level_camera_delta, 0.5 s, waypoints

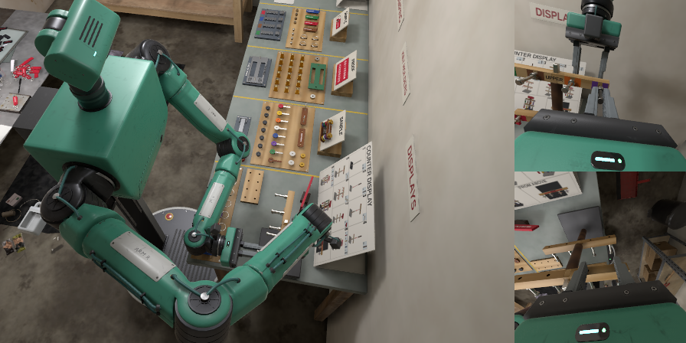R 107 1014 354, -21 98 3, -16 0 -99, 50. L 27 1020 336, 99 -1 -17, -17 0 -99, 9. Base. Camera 1299, 1 85 52, 100 -1 0

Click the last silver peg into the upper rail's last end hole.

R500500499 L500500502500500500491 B500500500
